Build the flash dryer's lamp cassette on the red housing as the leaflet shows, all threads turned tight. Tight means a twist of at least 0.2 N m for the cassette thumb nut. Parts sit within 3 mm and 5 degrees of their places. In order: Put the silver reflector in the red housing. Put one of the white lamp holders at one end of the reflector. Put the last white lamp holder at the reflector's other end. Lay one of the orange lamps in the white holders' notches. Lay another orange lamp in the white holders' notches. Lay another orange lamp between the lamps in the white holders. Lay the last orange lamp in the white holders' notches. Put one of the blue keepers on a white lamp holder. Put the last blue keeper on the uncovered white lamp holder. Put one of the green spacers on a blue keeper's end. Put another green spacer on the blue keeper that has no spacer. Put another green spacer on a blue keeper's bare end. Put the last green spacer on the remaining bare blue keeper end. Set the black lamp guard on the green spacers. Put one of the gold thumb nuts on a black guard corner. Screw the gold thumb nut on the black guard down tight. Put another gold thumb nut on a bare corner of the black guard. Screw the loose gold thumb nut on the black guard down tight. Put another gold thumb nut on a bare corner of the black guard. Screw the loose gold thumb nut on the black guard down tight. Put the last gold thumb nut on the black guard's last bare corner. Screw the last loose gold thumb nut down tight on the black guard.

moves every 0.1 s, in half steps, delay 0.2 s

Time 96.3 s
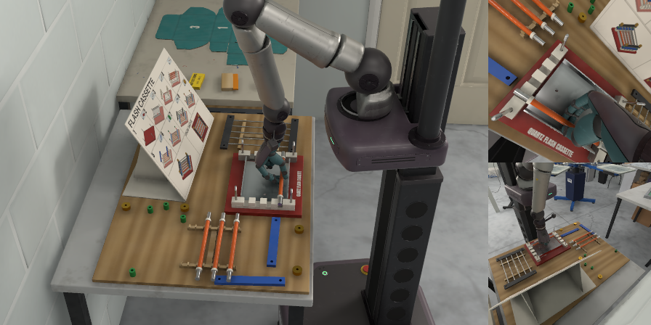C539 R528827625554584495417555510006t514535624i524556625m506556624r490543556l478541551e503684615

R498496501t501506498i499498499m500498499
R496494501t500499500i500501500m500501500
R496494501t500498500i500503500m500503500
Rt500496500i500505500m500505500
Rt500496500i500504500
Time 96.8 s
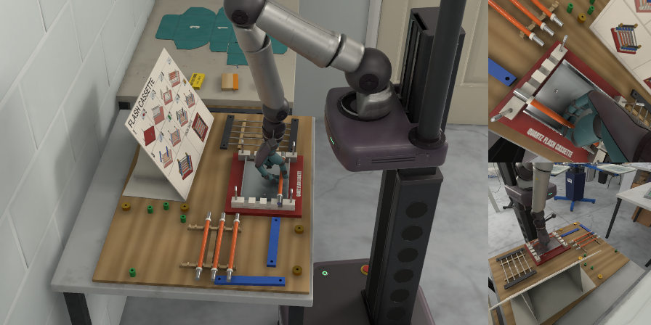C539 R527827625554584495417554510009t514534624i524557625m506558625r490543556l478541551e503684616

Ri500504500m500503500r500499502l500499501
Rr500498503l500499503
Rt501500500i500502501m500502501r500498506l501498506
hold
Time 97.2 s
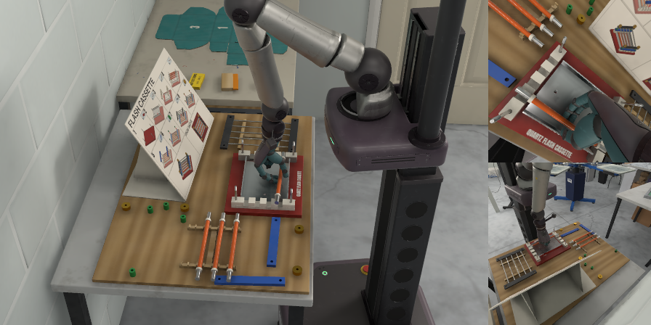C539 R527826625554584495417554510018t514530624i524562625m506562625r490543557l478541551e503683616

Rr500500504l500500503
Ri500501500r500500502l500500502
R500496500r500500502l500500502
R498490501
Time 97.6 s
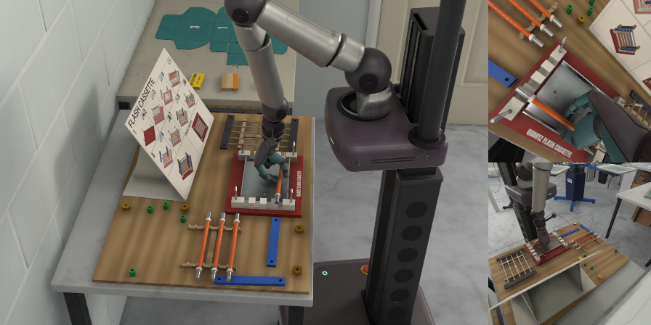C539 R527826625554584495417554510019t515530624i524563625m506563625r490541563l478539557e503683616

R498484501r500499501
R501480502r500499501
R502482501l501500501
R506488500r500500501
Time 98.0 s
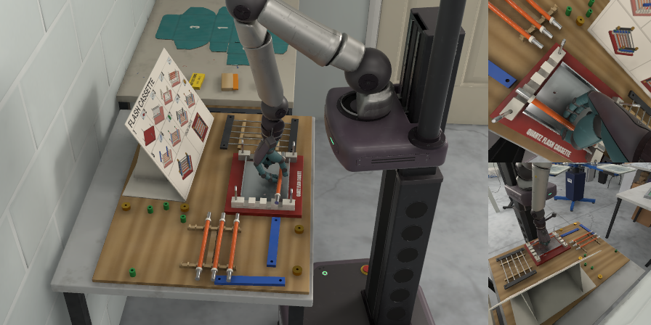C539 R526825625554584495417555510019t515530624i524564625m506564625r490541565l478539559e504682616

R510494499r500500501
R510496499
R508498500
R506498500
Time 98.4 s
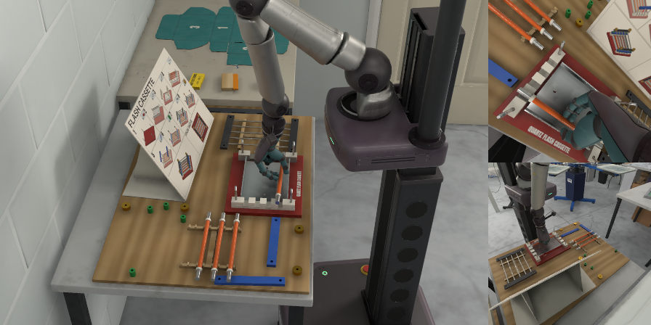C539 R527823625554584495417554510019t515530624i524564625m506564625r490540566l479539559e506679617

hold
hold
hold
R501484498
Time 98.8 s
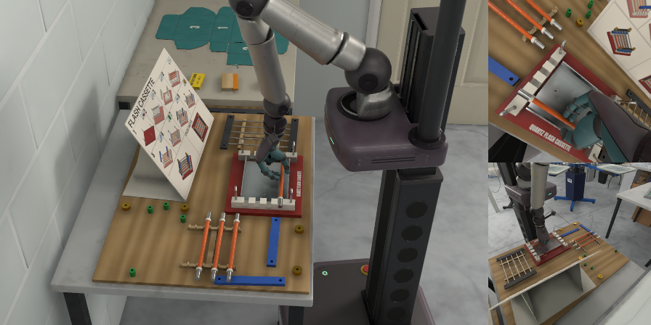C539 R528823625554584495417555510019t515530624i524564625m506564625r490540566l479539560e506679617

R501468487499500504500
R496458455501500512500
R493460421501500520500
R486472390503498524500
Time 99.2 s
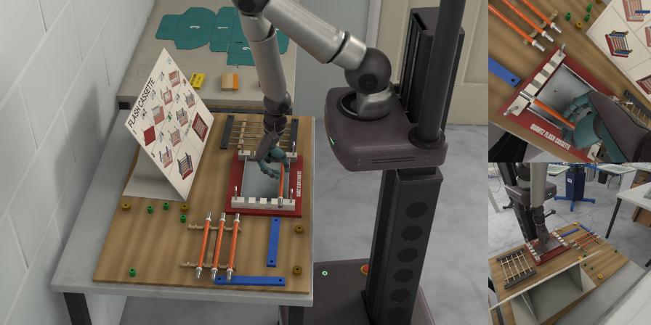C539 R528820624553585495416553510019t515530624i524564625m506564626r490540566l479539560e508677616

R480484375503498526500
R469494372503498524500
R455498375501500525500
R439500384501500527500
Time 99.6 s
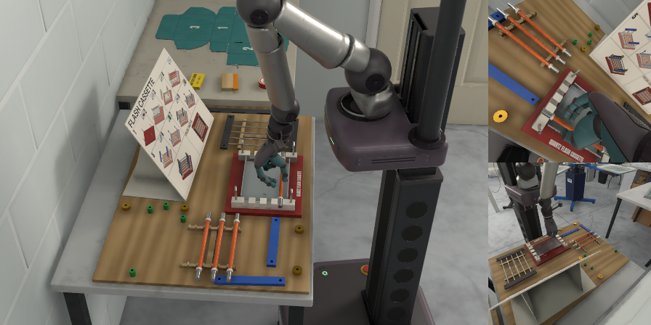C539 R524816606541591497410541510019t515530624i524564625m506564626r490540566l479539560e511673594

R426500392502500529500e568506371
R414498399502500529500e568510386
R407498405502500529500
R401500411502500529500
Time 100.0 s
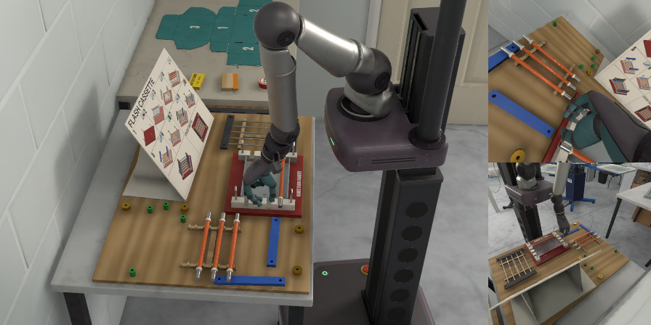C539 R513816587527596498404527510019t515530624i524564625m506564626r490540566l479539560e520673570

R398502416502498529500
R401504422502498529500
R410506430501498527500
R431512446501500520500
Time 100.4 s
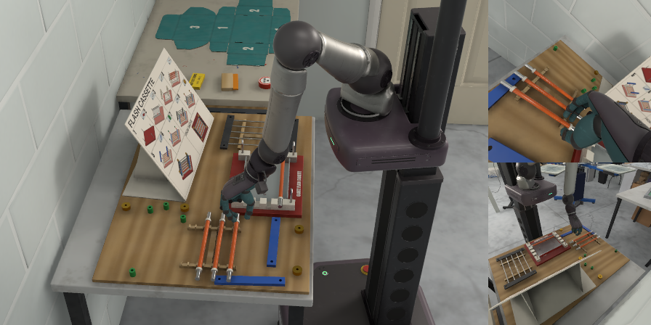C539 R495816572511599499401511510019t515530624i524564625m506564626r490540566l479539560e530677554

R452516463
R474512480500500506500
hold
hold
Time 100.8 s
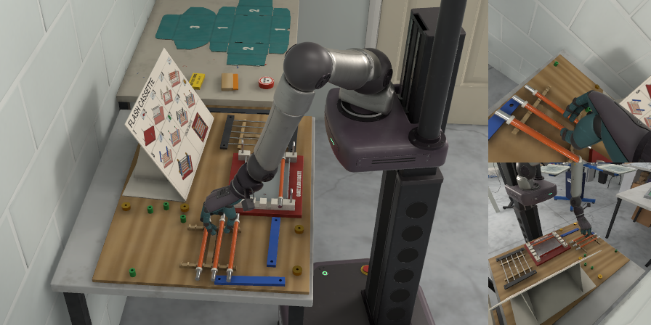C539 R484818563501600500400501510019t515530624i524564625m506564626r490540566l479539560e535684545

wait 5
R501498504
hold
hold
hold
R505516503i500499500
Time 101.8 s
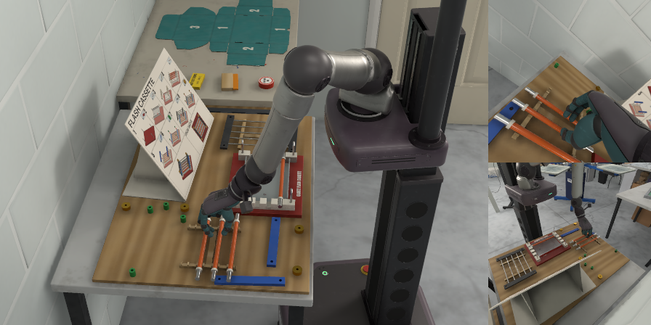C539 R482819562500600500400500510019t515530624i524564625m506564626r490540566l479539560e534685544

R509532502
R509546502
R506548500
R502542501501500502500
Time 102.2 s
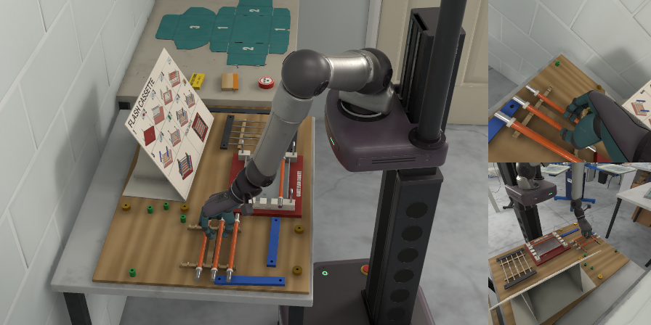C539 R483822562500600500400500510019t515530624i524563625m506564626r490540566l479539560e534687543

R502536501
R502522501
R502510501500500500500
hold
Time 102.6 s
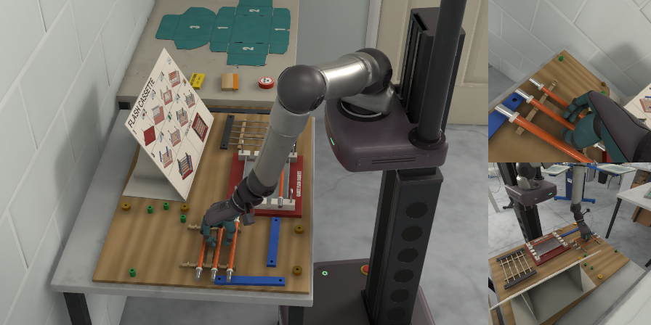C539 R483829562500600500400500510019t515530624i524563625m506564626r490540566l479539560e531695541

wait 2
Rt500505500i500495500m500495500
hold
Rt500505500i500497500m500494500
Rt500504500i500501500m500494500
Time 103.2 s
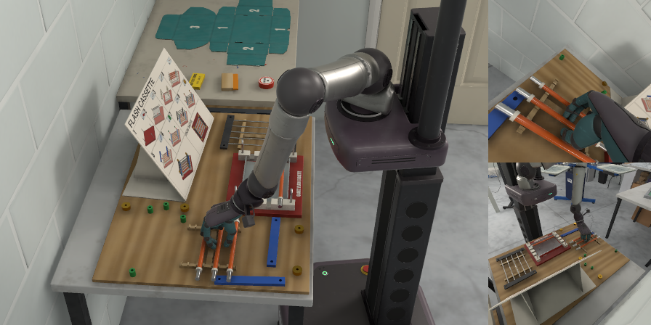C539 R484830562500600500400500510017t515531624i524562626m506563626r490540566l479539560e531696540

Rt500501500i500499500m500499500
Rt500505498i499496499m500497498r500500499
Rt501510496i499494498m500495496r500500497l500500498
Rt501512496i499493498m500493497
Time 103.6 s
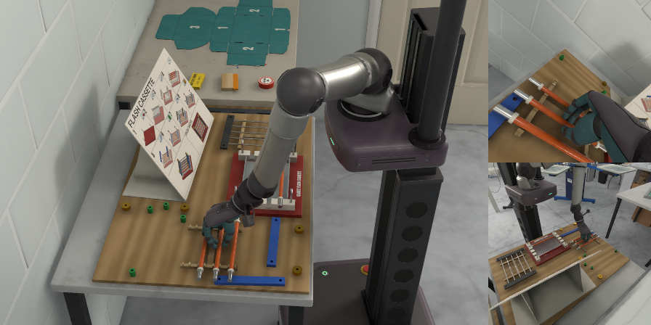C539 R484830562500600500400500510010t515535625i524559626m506559626r490540566l479539560e531696540

Ri499494498m500494497r500500497l501500497
Rr500500497
R501490502m499494497r500500497l501500498
R501472502r500500497l500500498e515476500
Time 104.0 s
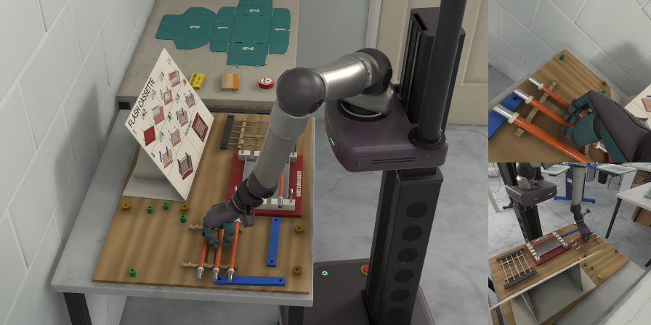C539 R484830562500600500400500510007t515536624i524558625m507558625r490540563l479539557e531696540

R503450512
R510432528t501512496r500501497l500500498
R514434542500496500500
R514448544499488498500r500501498l500501498
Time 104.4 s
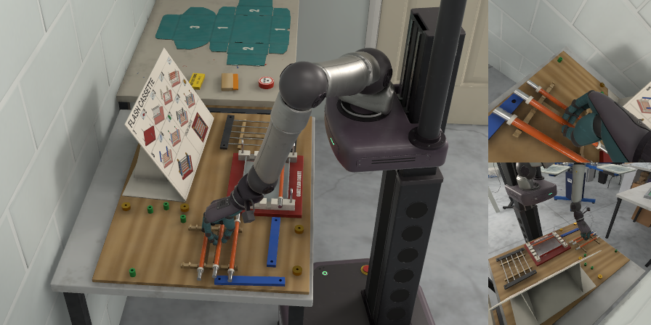C539 R484825563500600500400500510007t515536624i524557625m506558625r490540560l479539554e532693541

R513466538499476496500
R510478530500466494500r499501498
R507484525500458492500
R508488523500454492500r499501499l500501499
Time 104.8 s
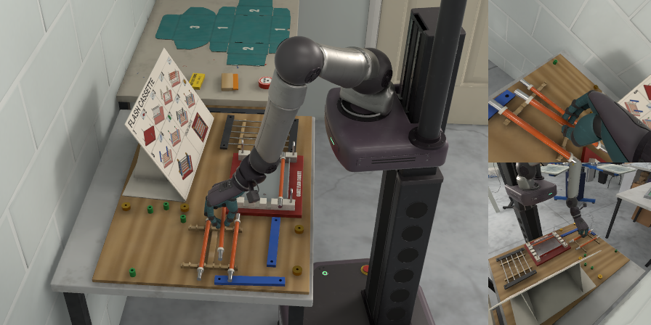C539 R486817569501600500400501501007t515536624i524557625m506558625r490541557l479540552e530683549

R508488523500452492500
R508488523502452491500
R509488525502452491500
R507488525502452491500
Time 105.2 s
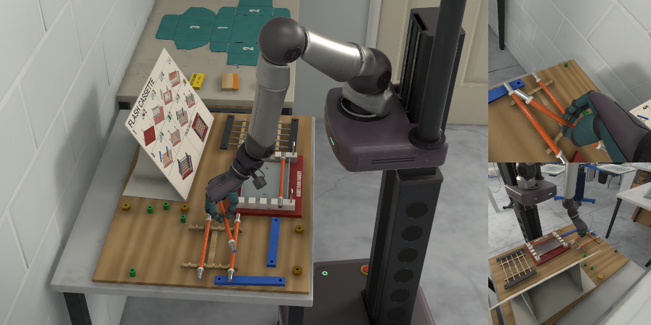C539 R487815573506600502403506475007t515536624i524557625m506558625r490542556l478541551e522678561

R507488525502452491500
R509488526504452493500e483480565
R510486528504454493500e489482559
R512488528506454492500e493482556
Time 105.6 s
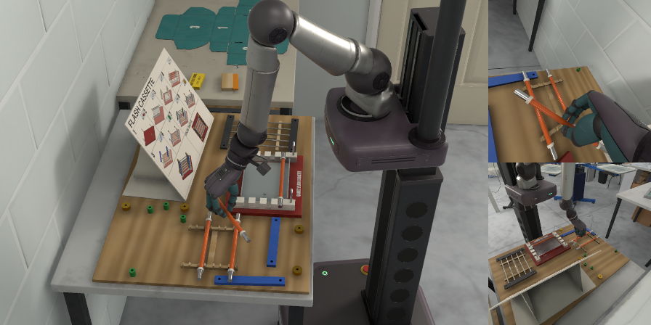C539 R488813577510599506414511450007t515536624i524557625m506558625r490542556l478541551e517674574

R510488528507452494500
R510488530507452494500
R513488532507452494500
R513486532507452494500
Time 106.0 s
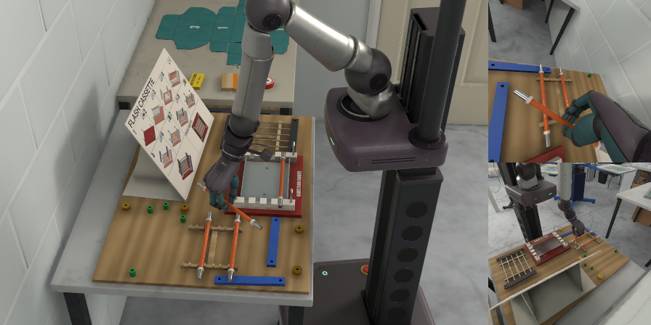C539 R490811582511599512432517429007t515536624i524557625m506558625r490542556l478541551e515671584

R513486534507452496500
R513488534507452496500
R513488534507452496500
R513488534507452496500
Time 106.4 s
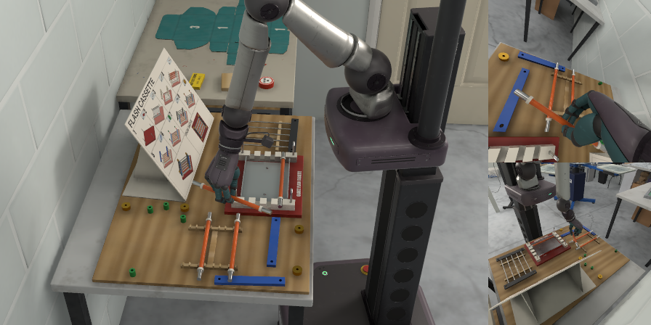C539 R491809587509598519454521414007t515536624i524557625m506558625r490542556l478541551e515668590

R514488536507452496500
R516488535510454497500
R516486535510454497500
R516486535508452500500
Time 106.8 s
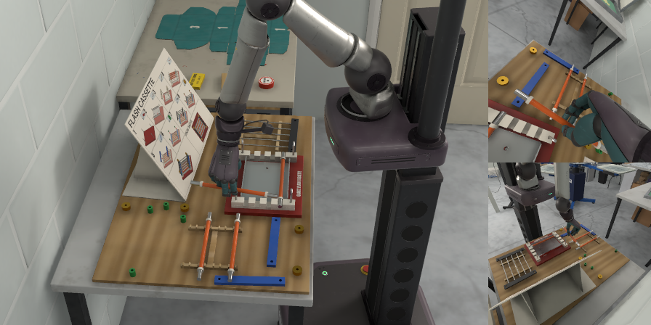C539 R493807593505597525480526405007t515536624i524557625m506558625r490542556l478541551e516667591

R516488535508452500500
R514488536508452500500
R514488536509452502500
R513488534509452502500
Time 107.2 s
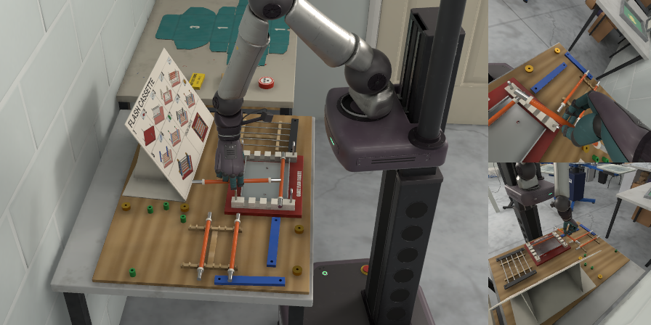C539 R495805599497595531507531405007t515536624i524557625m506558625r490542556l478541551e518666589

R515490533509454502500
R515490533509454502500
R515492533509454504500
R515492533507452504500
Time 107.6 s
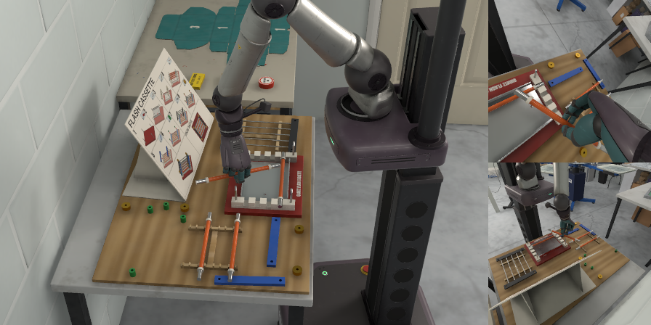C539 R497804604487593534532536412007t515536624i524557625m506558625r490542556l478541551e519665588

R515494531507452504500
R515496531507452504500
R514498529508452506500
R514498529506452507500
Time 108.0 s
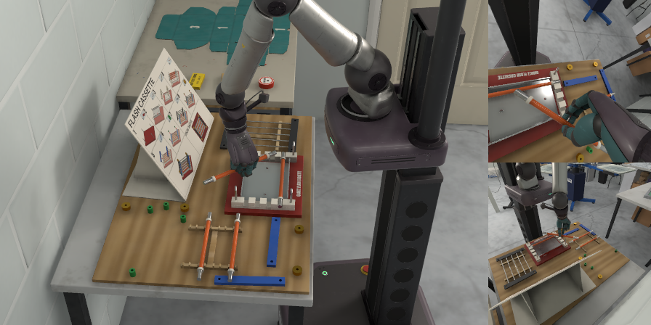C539 R499802610476591533554541426007t515536624i524557625m506558625r490542556l478541551e520664588

R514498529506454507500
R512500530506454507500
R512502528506454507500
R511502526504452507500m500495498r500501500
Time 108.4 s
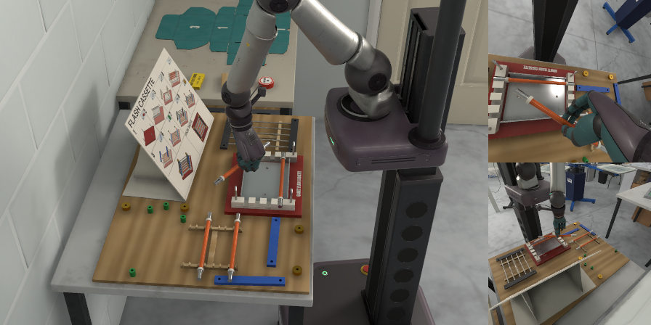C539 R501802614464589528570545445007t515536624i524557625m506558625r490542556l478541551e522663589

R511504526504452507500
R511504526504452507500
R511506526502452508500
R511508524503454510500e495498535
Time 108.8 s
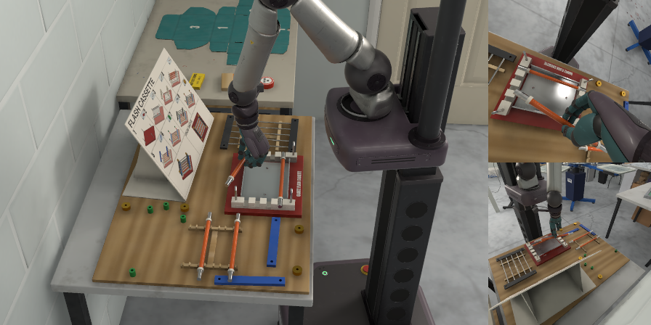C539 R502803618454587519580550467007t515536624i524557625m506558625r490543556l478541551e522661592

R512518530502462508500e485506544
R515532537502474506500e470520558
R516554543e455540577
R515572539
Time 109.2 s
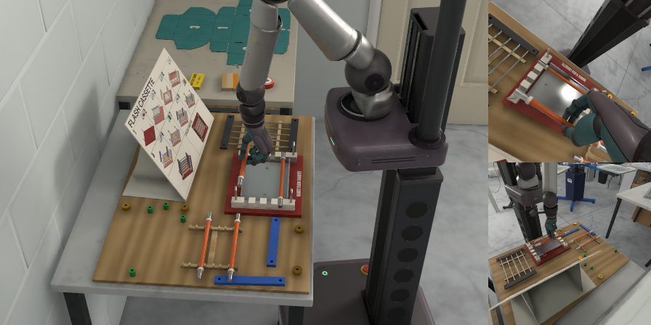C539 R503805622446584507583554489007t515536624i524557625m506558625r490543556l478541551e521661598

R512580530
R509570516
R504550507
R502528501
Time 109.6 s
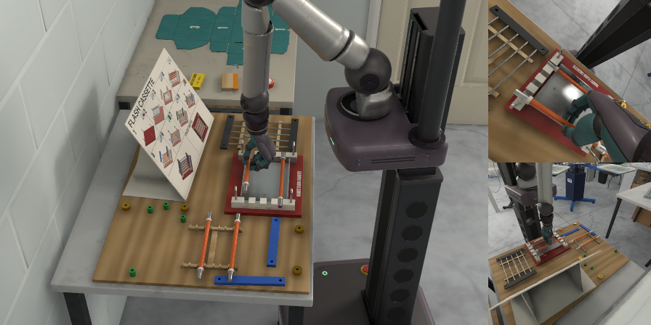C539 R505817628446584505583554492007t515536624i524557625m506558625r490543556l478541551e513669611

hold
hold
R502500501
hold
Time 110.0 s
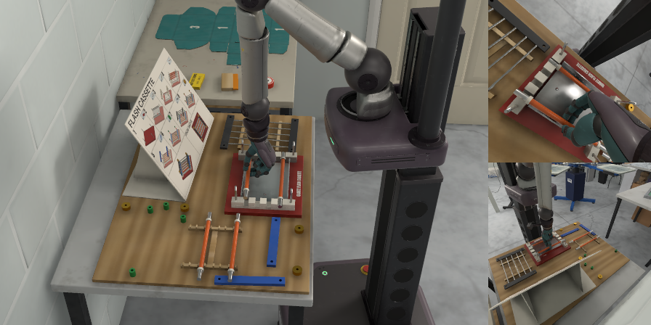C539 R505822628446584505583555492007t515536624i524557625m506558625r490543556l478541551e509675617

hold
R504500499
R505502496502502499500
R507504494
R507506494502504499500
R505508495
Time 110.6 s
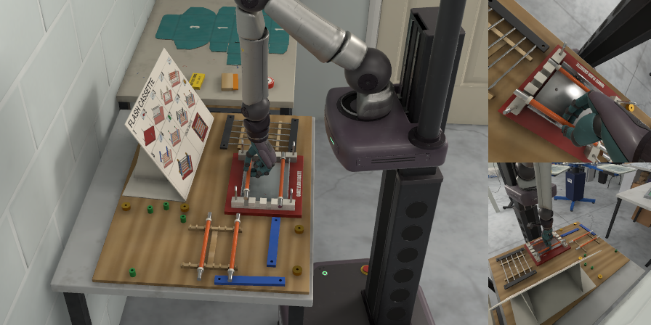C539 R505822628446584506583554492007t515536624i524557625m506558625r490543556l478541551e508676617

R503512497
R502514499
R502514501
R502514501
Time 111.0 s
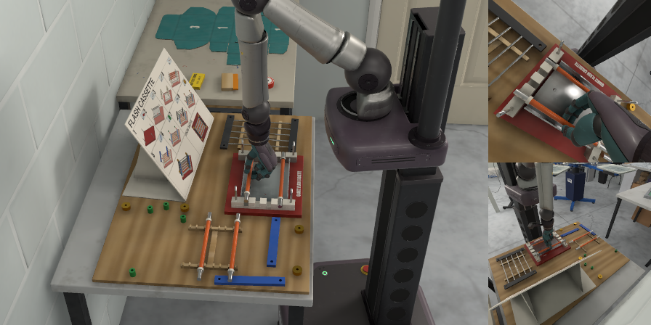C539 R506824627446584507583554491007t515536624i524557625m506558625r490543556l478541551e507677617

R502512499
R502512499
hold
R502506501
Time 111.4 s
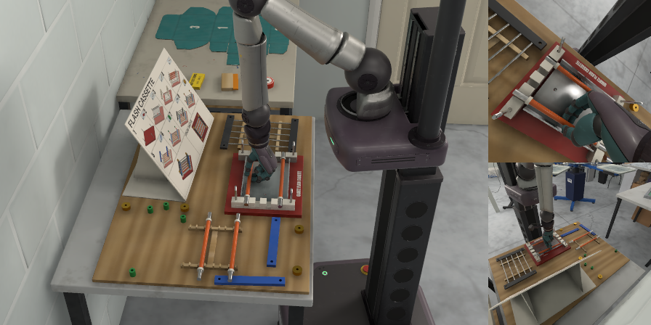C539 R506826627446584507583554491007t515536624i524557625m506558625r490543556l478541551e506680619

hold
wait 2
Rt500506498i500498499m500498499
Rt500501500i500499500m500500501
Rt500498500i500502500m500502500
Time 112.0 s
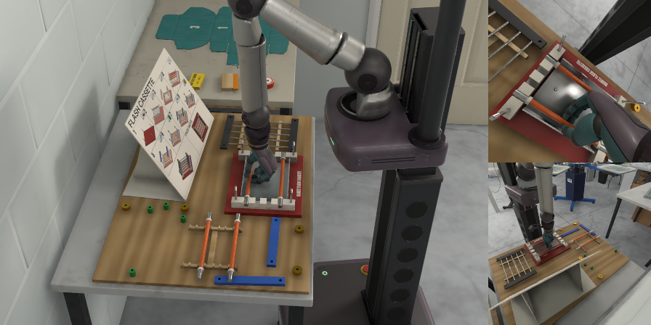C539 R506827627446584507584554491007t515536624i524557625m506557625r490543556l478541551e505681620

hold
hold
Ri500501500m500502500
R506492500
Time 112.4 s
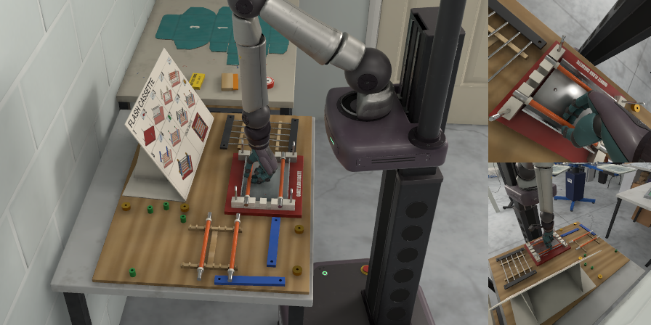C539 R506827627446584507584554491010t515534624i524559625m506558625r490543556l478541551e505681620

R514478498t500499500m500503501
R523460485499500496500
R529444461499500488500i500501500m500501500r500498504l500499503
R520444430499498482500r500499504
R505458399497498476500r500497504l501497504e532476308
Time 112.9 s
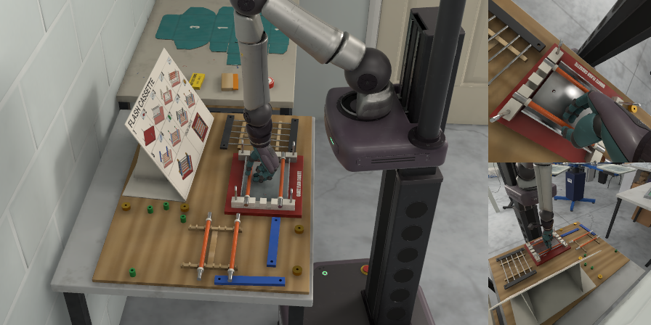C539 R508824627447584507584554491012t515533624i524560625m506561625r490543556l478541551e507678618

R488474381497500474500r500499505l501499505e534498316
R472486375496500472500r500499505e535514341
R457494375497500474500r500501503
R442496379497500474500r500500502l500500502
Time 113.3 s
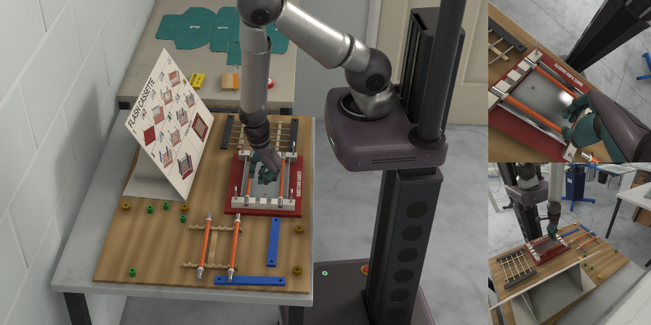C539 R510817612457590505590543491013t515533624i524560625m506561625r490540562l479539556e512673590

R429496385497500474500
R416496392496498472500r500500501
R408498399496498472500
R401498405494498472500
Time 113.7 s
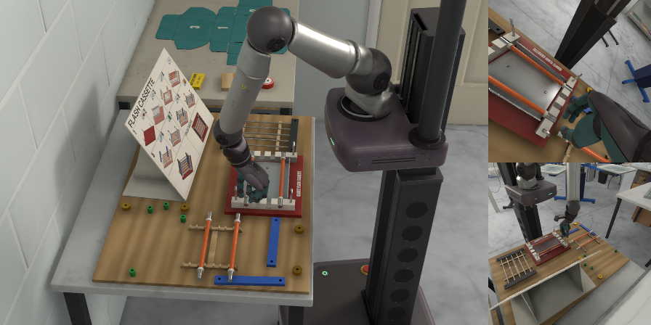C539 R501816591472596504595528490013t515533624i524560625m506561625r490540565l478539560e516678570

R400500409494500472500
R404504417494500472500
R418508429496500476500e464598489
R437514447498500484500e473586491
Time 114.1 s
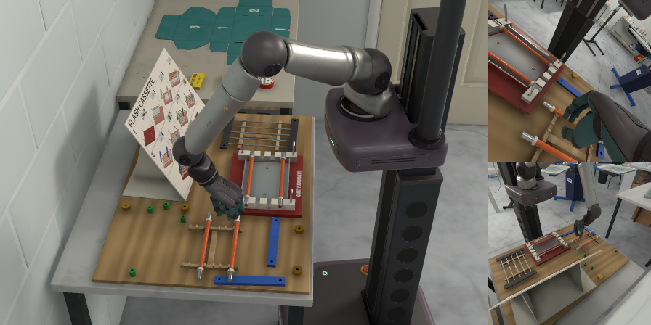C539 R485816575488599502599512490013t515533624i524560625m506561625r490540566l478539560e512689564

R461514465497500490500e485562492
Re488534501
R493504496
hold
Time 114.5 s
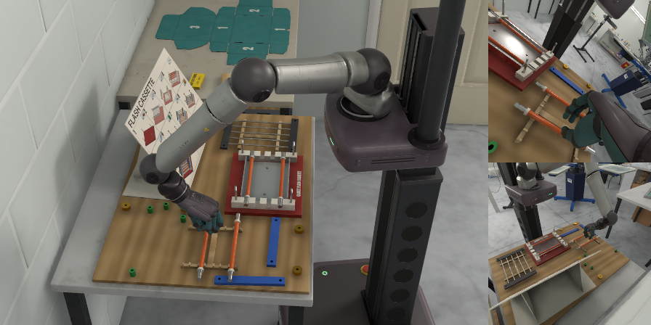C539 R474818564500600500599500490013t515533624i524560625m506561625r490540566l478539560e507704563

hold
R502498501
R502500501t500497500i500503500m500503500
R504512499501498502500
R503530497
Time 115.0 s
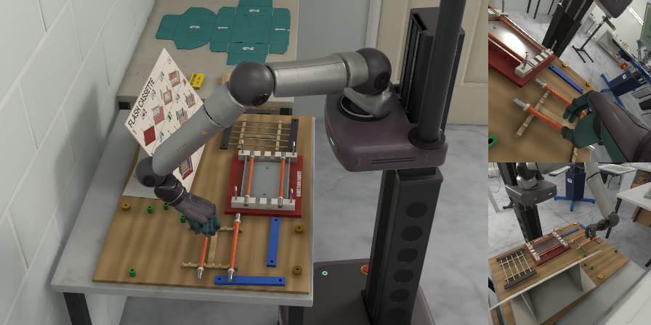C539 R473819563501600500599499490013t515533624i524560625m506561625r490540566l478539560e506705563

R503542497
R502548499499500502500
R502544501
R502536501
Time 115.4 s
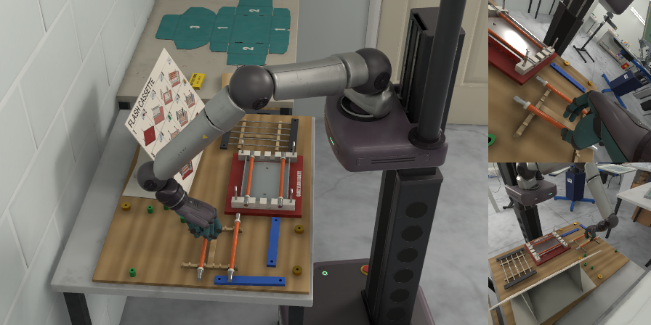C539 R473823563500600500600500491018t515531624i524563625m506564625r490540566l478539560e506708563

R502524501
hold
hold
hold
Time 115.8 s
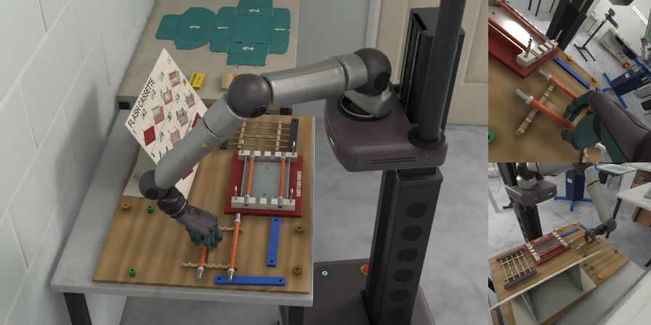C539 R473830563499600500600501490018t515531624i524563625m506564625r490540566l478539560e505713563

hold
Rt500504500i500496500m500495500
hold
Ri500496500m500495500
Rt500503500i500496500m500495500
